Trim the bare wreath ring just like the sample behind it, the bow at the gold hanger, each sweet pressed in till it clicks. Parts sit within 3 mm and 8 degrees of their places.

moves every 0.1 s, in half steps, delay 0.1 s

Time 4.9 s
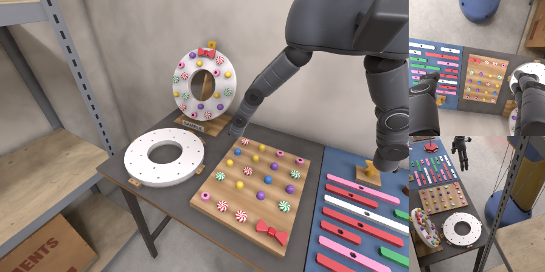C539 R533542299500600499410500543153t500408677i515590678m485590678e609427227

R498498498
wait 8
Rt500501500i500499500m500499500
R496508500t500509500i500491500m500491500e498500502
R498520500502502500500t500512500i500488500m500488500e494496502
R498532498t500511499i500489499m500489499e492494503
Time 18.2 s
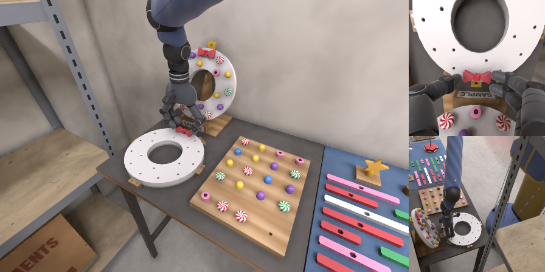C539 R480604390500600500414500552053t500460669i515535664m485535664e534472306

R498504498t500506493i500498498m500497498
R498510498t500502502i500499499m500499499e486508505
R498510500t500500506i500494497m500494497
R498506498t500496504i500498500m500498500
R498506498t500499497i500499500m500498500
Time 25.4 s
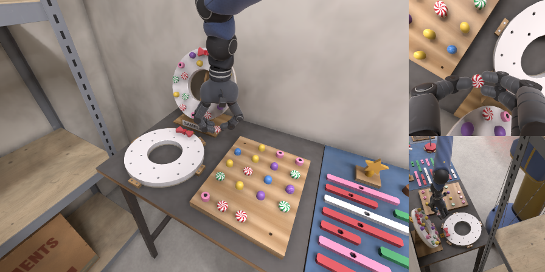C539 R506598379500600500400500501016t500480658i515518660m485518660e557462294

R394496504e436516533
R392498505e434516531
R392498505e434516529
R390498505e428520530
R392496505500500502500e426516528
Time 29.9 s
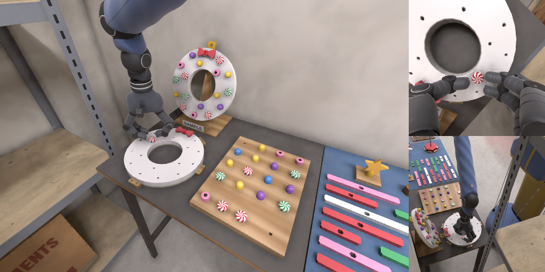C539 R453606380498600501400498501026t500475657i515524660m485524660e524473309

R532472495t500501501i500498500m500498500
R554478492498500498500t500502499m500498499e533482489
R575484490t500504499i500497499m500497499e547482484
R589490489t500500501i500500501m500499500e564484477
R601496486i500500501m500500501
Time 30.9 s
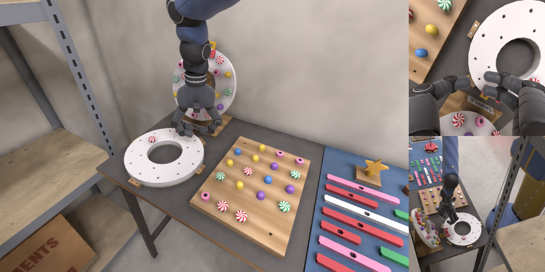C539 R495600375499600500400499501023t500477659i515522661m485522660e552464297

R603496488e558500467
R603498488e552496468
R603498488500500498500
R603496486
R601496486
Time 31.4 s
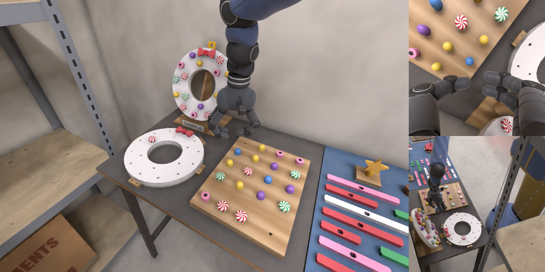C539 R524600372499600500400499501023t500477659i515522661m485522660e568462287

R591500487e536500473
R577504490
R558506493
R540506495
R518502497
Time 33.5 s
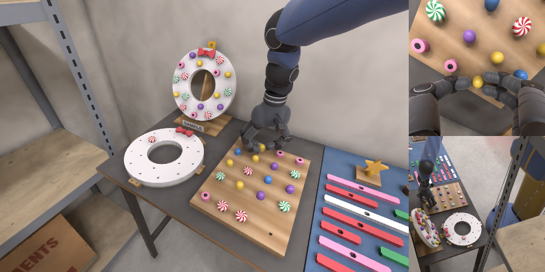C539 R547612369500600500400500501018t500479659i515519661m485520660e579468280

Rt500503500i500496500m500495500
Rt500503500
Rt500500499i500498499m500498499
Rt500505496i500495496m500495496
Rt500508494i500492495m500492495
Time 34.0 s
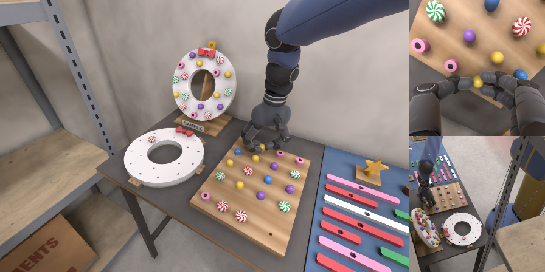C539 R547612369500600500400500501011t500482658i515514660m485516661e579468280

R498492498t500507496i500494497m500493496
R498484498t500505498i500495499m500493497e496492502
R498474498m500494497
R498464498
R490458501500502500500t500504498i500497498
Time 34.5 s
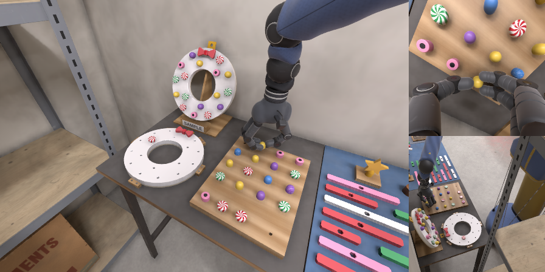C539 R547608369500600500400500500009t500483658i515513660m485516660e579466280

R476456504500506500500i500497499m500495498
R457462509500508500500t500503499i500498499
R435472513500512502500e472498522
R419482516500514502500e460502531
R409490519500514502500
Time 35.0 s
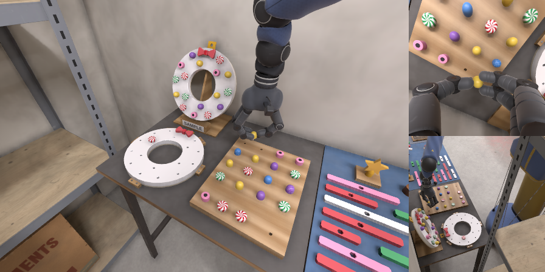C539 R537599371499600501400499508009t500483658i515513660m485516661e577461281

R401494520500514502500t500502499i500499499m500496497
R401498520500514502500i500498499
R399496522500514502500t500503499
R401496522500514502500t500504498m500495497e439518541
R401498520500514500500e437516539
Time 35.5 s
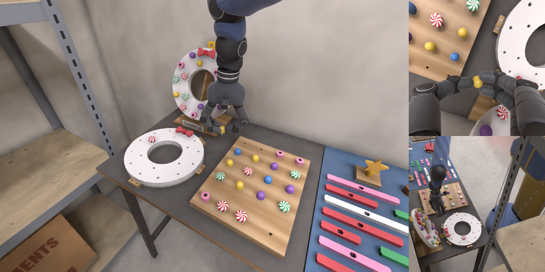C539 R511598377497600501402497521009t500483658i515513660m485516660e565465290

R401498520500514500500e437518537
R399498520502514502500e439524535
R401496522502514502500e436522533
R407500519500514502500e436524531
R415502517500514502500
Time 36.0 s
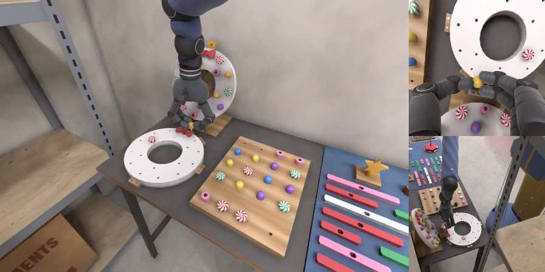C539 R485598383497600501406497534009t500483658i515513660m485516660e548468300

R433504513502512502500t500503499
R453504510502510502500t500502499i500499499
R472502504
R486502501502502500500
Ri500499500
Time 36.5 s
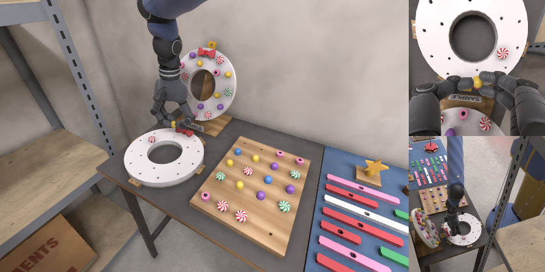C539 R472600386496600502409495542010t500482658i515513660m485516660e538473304

R498498498
hold
R498506496
R495520490
R495528488
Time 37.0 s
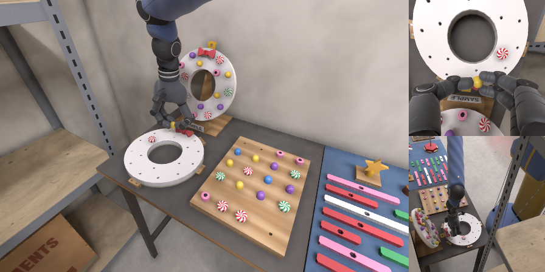C539 R471601386496600503409495542010t500482658i515513660m485516660e538473304

R495526490
R498524494
R498526496
R498520498e488516505
R498508498e488506505
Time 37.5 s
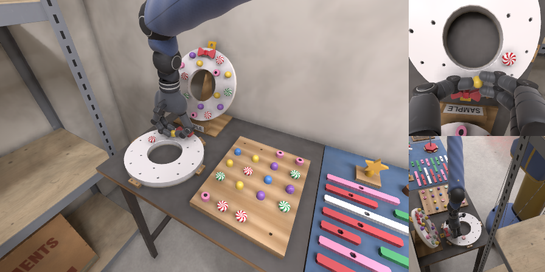C539 R471609384496600502409495542010t500482658i515513660m485516660e538479305

R498500500500502500500
hold
R498498498
hold
R498500498t500506498i500496499m500493496
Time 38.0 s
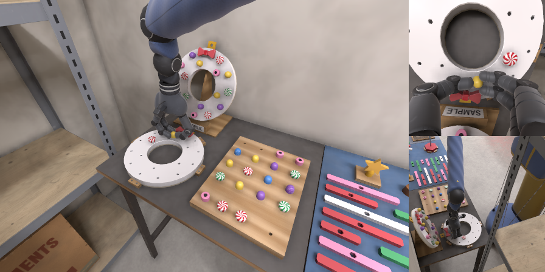C539 R471610385496600502410495543010t500482658i515513660m485516660e537479305

R498510498t500510496i500493497m500489494
R498518498t500511494i500492496m500488493
R498524500t500512494i500491496m500487493
R498528500t500514493i500489495m500485492
Rt500516491i500487493m500485493
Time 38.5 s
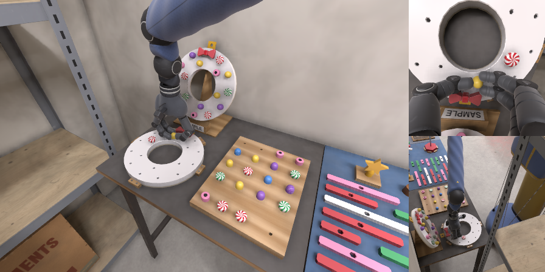C539 R471611385496600503410495543009t500482657i515513659m485516659e537480305

Rt500517491i500486493m500484493
R498524498
hold
R498518498t500509496i500493497m500492497
R498506498t500500499i500499500m500499500
R498500498t500498500i500501500m500501500
Rt500497500i500503500m500503500
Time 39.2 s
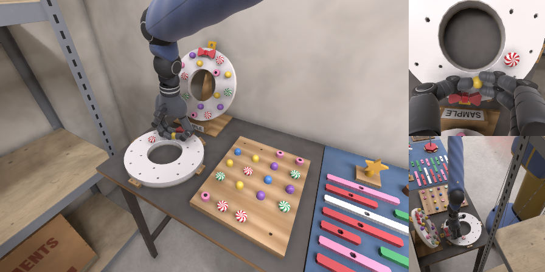C539 R471611385496600503410495543010t500482657i515512659m485515659e537481305

R500496498t500496500i500505500m500505500
R498492498t500495501i500509501m500505500
R498484498t500497501i500508501
R498478498t500499501i500505501m500502501
R498472498
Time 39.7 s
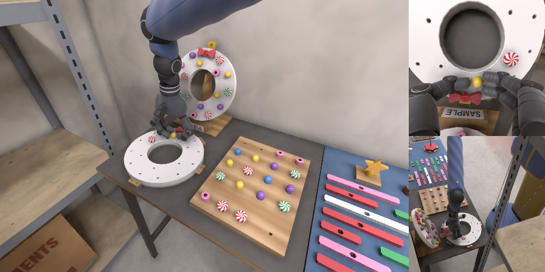C539 R471610385496600502410495543022t500476658i515520660m485520659e537480305

R498466498
R506466496500496500500t500498501i500503500m500503500
R517470489500492500500
R536476479498488498500
R558480471498486498500t500499500
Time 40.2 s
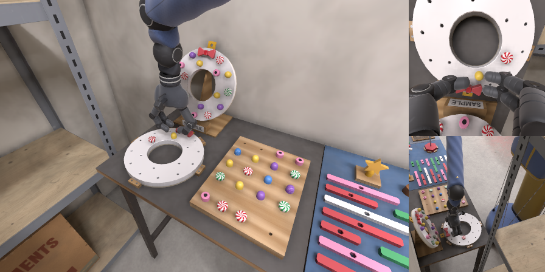C539 R473603383496600503409495540026t500475659i515524660m485523660e541475303

R573486464500484498500e558474473
R585494459500482498500e566476467
R589496457498482500500e571482462
R593498455498482500500e571486460
R593496455498482498500
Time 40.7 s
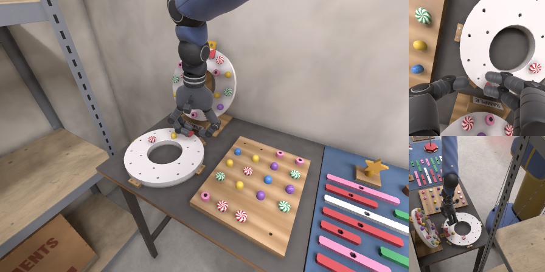C539 R493600374497600502403496526028t500474659i515525660m485524660e558468295

R589502455498482498500
R591498457500482498500
R593496455500482498500e558482453
R593496455500482498500e555480454
R591496455498482498500e555486454
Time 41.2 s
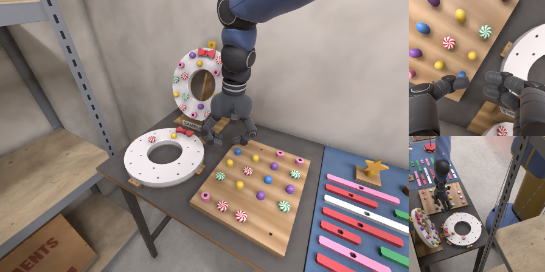C539 R519600362497600501400497509028t500474659i515525660m485524660e577463282

R591496455498482498500e552488452
R591502455500482498500e550490450
R593500455500482498500e550490448
R593494457500482498500e548488448
R585498457500482498500e542492451
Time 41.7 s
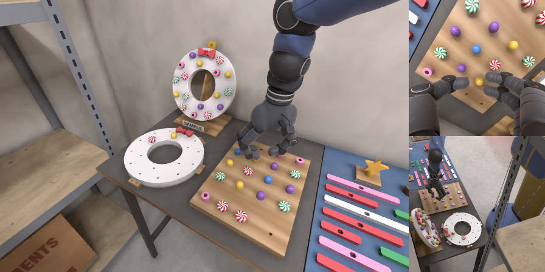C539 R544600350498600501400498492028t500474659i515525660m485524660e591457267

R575500462500482498500e535496457
R560502471500484498500e529506466
R542504479500488498500e528526472
R525504486500492498500e521532480
Re508520493
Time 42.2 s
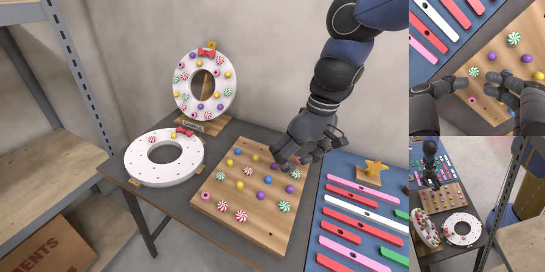C539 R563601341499600500403499477028t500474659i515525660m485524660e602457255

hold
R496496500
hold
hold
R498514500
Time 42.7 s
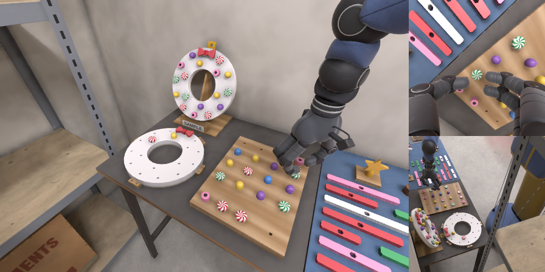C539 R564602340500600500403500475028t500474659i515525660m485524660e603459254

R498532502
R498536502
R498530502
R498522498
R498514498
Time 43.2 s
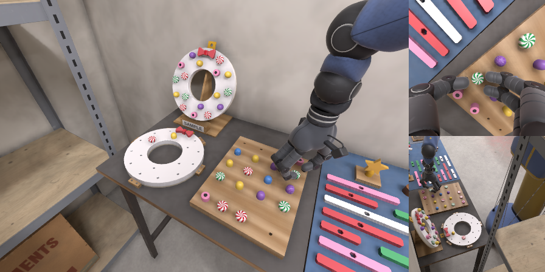C539 R564609341499600500403499475028t500474659i515525660m485524660e602464256

R498504498
hold
Rt500505500i500496500m500496500
R496498500t500506500i500495500m500495500
Ri500495500m500495500
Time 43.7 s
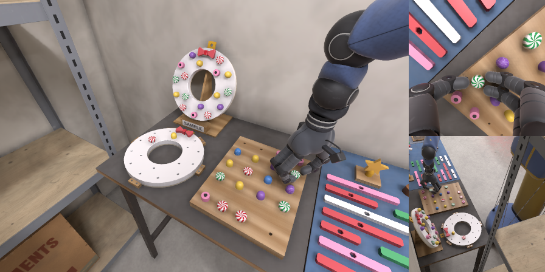C539 R564611340500600500403500475026t500475659i515524660m485523660e602466256

Rt500503500i500495500m500495500
Rt500498500i500495500m500495500
R498496498t500501498i500498499m500498499
Rt500508495i500494496m500494496
Rt500515492i500490494m500490494
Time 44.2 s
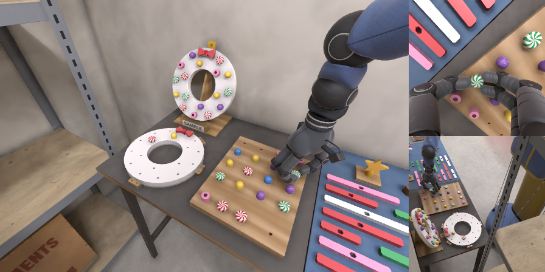C539 R564611341500600500403500475017t500478659i515518660m485517661e602466256

Rm500489493
R498488500t500515492i500488494m500487493
R498480498t500514493m500487494
R498468498
R494460498i500489495m500488494
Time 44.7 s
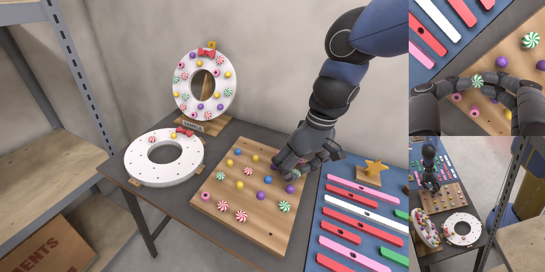C539 R564609341500600500403500475016t500480658i515518660m485518660e602465256

R480456502t500512494
R462460505t500511494i500490495m500489494
R437468511
R417476515498500500500t500510495e465492539
R399486516i500491495m500490494e456494550
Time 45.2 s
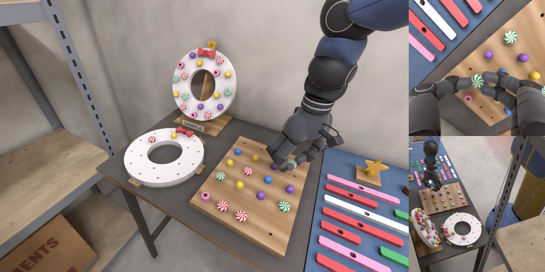C539 R557600342500600501403500475016t500480658i515518660m485518661e601460257

R389490517
R385492517m500490495
R383500515500500502500e446514558
R385500515
R385496517500498502500
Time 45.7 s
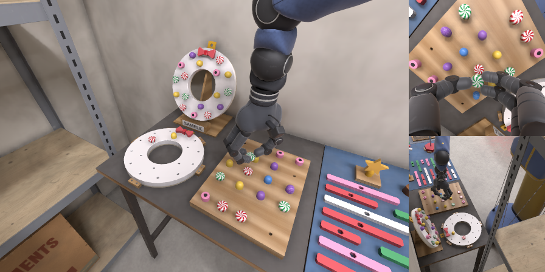C539 R528598347499600500403499475016t500480658i515518660m485518661e588460271

R385496517
R387498517500500502500e432510556
R397500516e438514549
R413502513e445514540
R432506507500500502500e460518529
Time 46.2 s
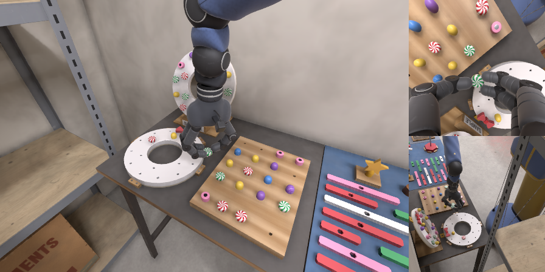C539 R499598352498600500403498475016t500480658i515518660m485518661e571462286

R454504506
R476502504t500509496
hold
hold
hold
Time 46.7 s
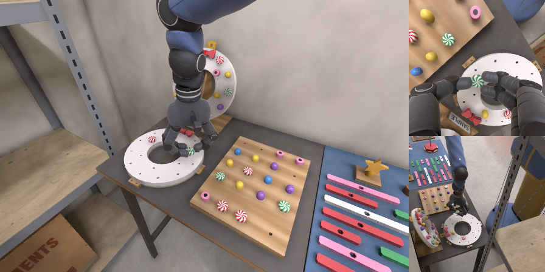C539 R489600353498600500403498475016t500480659i515518660m485518661e564464291

R502512496
R505526492
R505530492
R502526496
R498524498
